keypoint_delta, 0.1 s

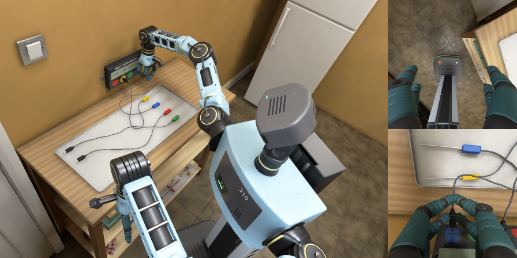R -71 842 1068, 2 100 -2, -57 0 -82, 0, tips 18 -2 131, 19 6 132, -19 11 130, -19 -11 130. L -39 717 308, 0 100 0, -40 0 91, 112, tips 19 66 131, 19 -66 131, -19 -66 131, -19 66 131. Base. Camera 948, 15 74 66, 98 -19 0

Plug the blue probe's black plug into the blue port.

R494500501501500499501500500t500533473i500454452m500456461r500544461 L500500500500500500500500500 B500500500
